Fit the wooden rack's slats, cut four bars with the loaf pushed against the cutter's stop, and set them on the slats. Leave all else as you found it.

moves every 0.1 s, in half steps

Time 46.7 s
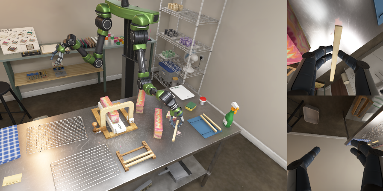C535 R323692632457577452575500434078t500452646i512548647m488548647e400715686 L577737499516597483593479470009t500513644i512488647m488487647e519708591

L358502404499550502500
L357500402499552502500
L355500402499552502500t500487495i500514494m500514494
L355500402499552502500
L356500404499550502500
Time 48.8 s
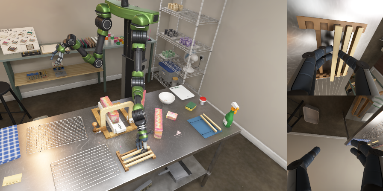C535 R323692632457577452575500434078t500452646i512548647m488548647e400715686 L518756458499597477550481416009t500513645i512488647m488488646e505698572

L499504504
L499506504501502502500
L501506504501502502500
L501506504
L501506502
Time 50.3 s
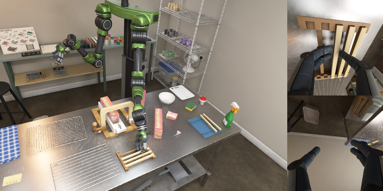C535 R323692632457577452575500434078t500452646i512548647m488548647e400715686 L518757458498597478550482415017t500518645i512484647m488483647e505698572

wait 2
L501498502t500501500
Li500500499
hold
L501478502
L501448502
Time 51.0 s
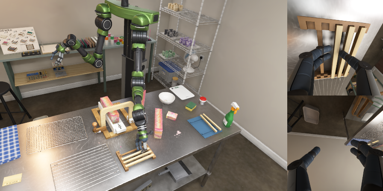C535 R323692632457577452575500434078t500452646i512548647m488548647e400715686 L518756458498598478550482415020t500519645i512482646m488482647e505698572

L506422507500498500500
L514410513500496500500
L532418527500490500500
L557434543500482500500
L585456562500474500500
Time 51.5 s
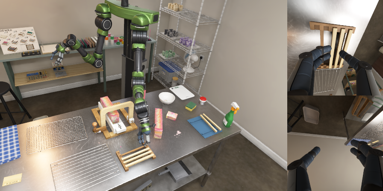C535 R323692632457577452575500434078t500452646i512548647m488548647e400715686 L522741461499597478554482418020t500519645i512482646m488482647e506700574

L613474579499464498500
L631488593501460498500
L641494599501456498500
L644496602501454498500
L644498602499454498500
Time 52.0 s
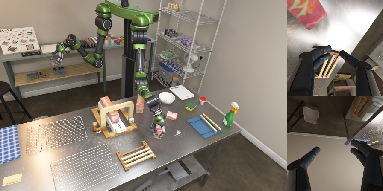C535 R323692632457577452575500434078t500452646i512548647m488548647e400715686 L548738479506597478574481435020t500519645i512482646m488482647e513706584

L644498602499454498500
L646498601499454498500
L646498601501454498500
L646498601501454498500
L644498602501454498500
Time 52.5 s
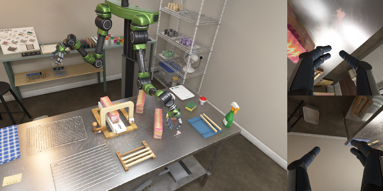C535 R323692632457577452575500434078t500452646i512548647m488548647e400715686 L578738499513597481591481463020t500519645i512482646m488482647e520708592

L644498602501454498500
L644498602501454498500
L646498601501454498500
L646498601499454496500
L646496601501454496500
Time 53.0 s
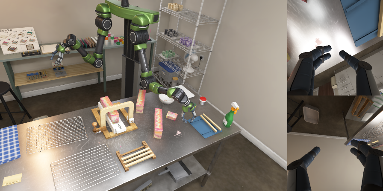C535 R323692632457577452575500434078t500452646i512548647m488548647e400715686 L608738519519597487598480494020t500519645i512482646m488482647e529707595

L646496601499454496500
L644496602501454498500
L641498599499456498500
L635502594501458498500
L621512585501462498500
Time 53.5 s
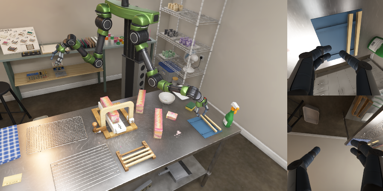C535 R323692632457577452575500434078t500452646i512548647m488548647e400715686 L635738537523597493595479522020t500519645i512482646m488482647e543701595

L597524569499468498500
L567538550499478498500
L539554531499486498500
L517566518
L506572509
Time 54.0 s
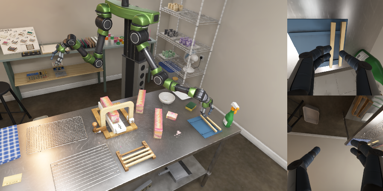C535 R323692632457577452575500434078t500452646i512548647m488548647e400715686 L651747549525597498589478539020t500519645i512482646m488482647e552695594

L501562504
hold
L499516502
hold
hold
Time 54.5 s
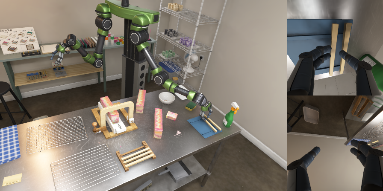C535 R323692632457577452575500434078t500452646i512548647m488548647e400715686 L652755549525597498589478539020t500519645i512482646m488482647e553695594

hold
L499510504
L499520504
L499526504
L499522504
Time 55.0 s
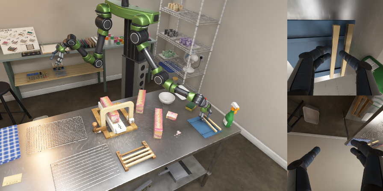C535 R323692632457577452575500434078t500452646i512548647m488548647e400715686 L652758549525597498589478539020t500519645i512482646m488482647e553694594

L499516502
L499508502
L499504502
hold
hold
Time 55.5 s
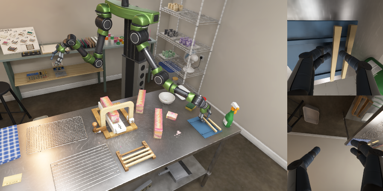C535 R323692632457577452575500434078t500452646i512548647m488548647e400715686 L651760549525597498589478539020t500519645i512482646m488482647e553694594

Lt500496500i500503500m500505499
Li500504500m500506499
Lt500496500
Lt500496500i500504500m500505500
Lt500501500i500504500m500499500
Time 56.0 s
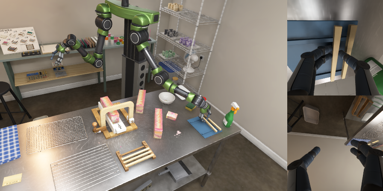C535 R323692632457577452575500434078t500452646i512548647m488548647e400715686 L651760549525597498589478539012t500516646i512486647m488487647e553694594

Lt500498499i500501499m500501499
Lt500492497i500505498m500506498
Lt500485494i500509496m500511496
Lt500484493i500511495m500512495
Lt500486494i500512495m500512495
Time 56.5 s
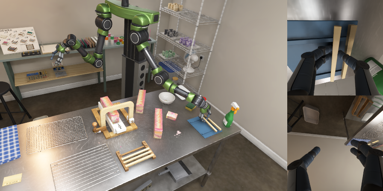C535 R323692632457577452575500434078t500452646i512548647m488548647e400715686 L651760549525597498589478539009t500513644i512487646m488487646e553694594

Lm500513495
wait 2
L501466502
L501432502
L501406502
L497396503
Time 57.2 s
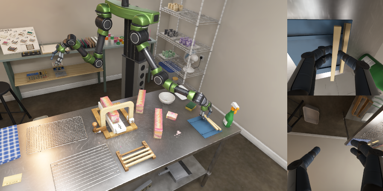C535 R323692632457577452575500434078t500452646i512548647m488548647e400715686 L652754549525597498589478539009t500513644i512487646m488487646e552695594

L497396503500502500500
L494398500
L478412489500508500500
L456428475500514500500
L424454456501524502500
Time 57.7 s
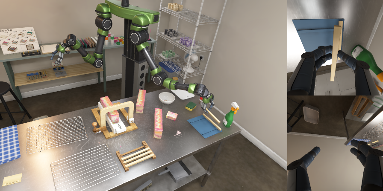C535 R323692632457577452575500434078t500452646i512548647m488548647e400715686 L649733547525597497591477536009t500513644i512487646m488487646e550696594

L397476441501532504500
L374494426501538504500
L360504418501542504500
L354510413501544504500
L352512412502546506500
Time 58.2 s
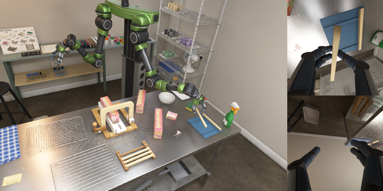C535 R323692632457577452575500434078t500452646i512548647m488548647e400715686 L624731532522597492597479511009t500513644i512487646m488487646e537704595

L352514412502546506500t500488495
L351514410502546506500
L351512410501546504500
L352512412499546504500
L352512412499546504500
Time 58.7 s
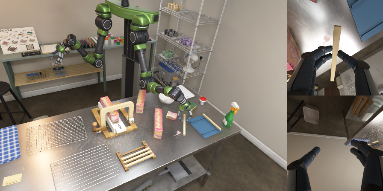C535 R323692632457577452575500434078t500452646i512548647m488548647e400715686 L593734513516598487596482479009t500513644i512487646m488487646e524708594

L352512412500546506500
L351512410502546506500
L351512410502546506500
L351512410502548506500
L352512412499548504500m500514494
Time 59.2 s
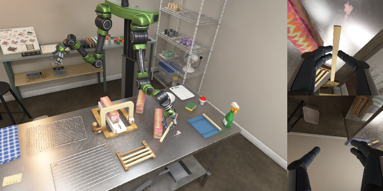C535 R323692632457577452575500434078t500452646i512548647m488548647e400715686 L563737494508599485585485449009t500513644i512487646m488487646e516708590

L352512412499546504500
L352512412499546504500
L351510410502546506500
L354512413502546506500
L368518420499540504500
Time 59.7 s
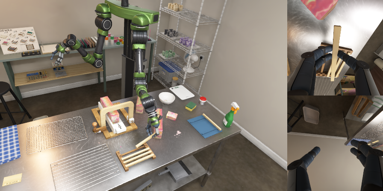C535 R323692632457577452575500434078t500452646i512548647m488548647e400715686 L532740475500599485564488424009t500513644i512487646m488487646e509704581

L387526433499534504500
L415540453499526504500
L444550470499518502500
L469562484499510502500
L486566495t500489496i500513495
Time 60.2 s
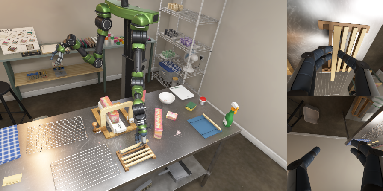C535 R323692632457577452575500434078t500452646i512548647m488548647e400715686 L515749464495599485549490414009t500513644i512487646m488487646e505700574

L496548501
L499526502
hold
hold
hold
L501498504
